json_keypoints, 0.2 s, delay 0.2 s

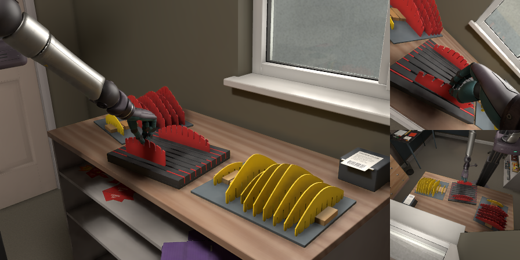R 390 -290 120, 13 2 -99, 98 15 14, 0, tips 15 40 124, 24 54 125, 7 53 125, -10 43 56, -22 42 51. Base. Camera -291 -1329 632, 61 70 -37, 75 -67 -4
{"arm": {"points": [373.6, -291.7, 239.1, 379.9, -291.0, 118.9, 399.5, -288.1, 121.6], "thumb": [15.2, 40.5, 123.8], "index": [23.6, 54.0, 125.0], "middle": [6.6, 53.4, 124.8], "ring": [-9.7, 43.4, 55.5], "little": [-22.1, 41.9, 50.7]}, "base": [0.0, 0.0, 0.000]}

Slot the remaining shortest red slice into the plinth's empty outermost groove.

{"arm": {"points": [370.9, -295.3, 227.6, 380.0, -292.1, 107.6, 399.4, -288.6, 110.8], "thumb": [16.0, 53.0, 119.0], "index": [22.4, 48.6, 123.1], "middle": [5.5, 46.4, 122.1], "ring": [-9.8, 43.7, 55.4], "little": [-21.8, 41.9, 50.6]}, "base": [0.0, -0.1, 0.000]}
